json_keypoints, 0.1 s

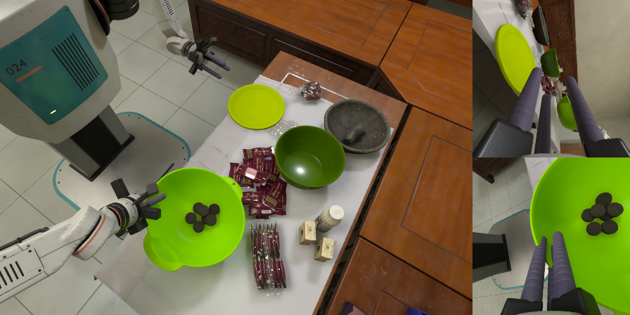R 368 -65 153, -8 63 -77, 91 35 20, 14. L 218 478 111, 100 -7 -4, 4 0 100, 47. Camera 692 -148 847, -26 39 -88, 84 55 -1
{"right": {"points": [377.8, -141.0, 245.5, 352.4, -71.1, 149.8, 383.8, -59.0, 156.5]}, "left": {"points": [98.2, 486.5, 115.4, 218.9, 477.5, 144.3, 216.6, 477.7, 77.9]}}

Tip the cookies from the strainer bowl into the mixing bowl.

{"right": {"points": [380.2, -120.7, 268.5, 361.2, -44.9, 176.9, 379.4, -37.8, 181.2]}, "left": {"points": [98.2, 486.6, 115.5, 219.0, 477.5, 144.3, 216.5, 477.8, 77.8]}}
